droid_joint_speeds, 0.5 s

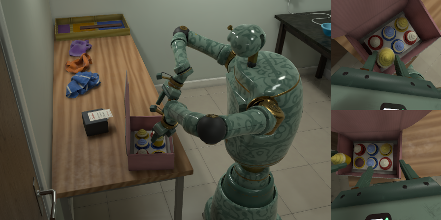R joints 117 36 -104 131 -139 88 60, 461 -94 175, 49 13 -86, 24 -97 -1, 74. L joints 123 39 -119 122 -115 53 27, 482 87 138, 32 -35 -88, -74 -67 0, 48. Torso joints 279. Base. Camera 531 1281 1083, -5 -83 -56, -100 6 1

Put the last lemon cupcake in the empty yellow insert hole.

[0.00, 0.00, 0.00, 0.00, 0.00, 0.00, 0.00, 0.33, -0.02, -0.04, 0.01, -0.01, -0.01, 0.00, 0.01, 0.58, 0.000, 0.000, 0.000, 0.000]
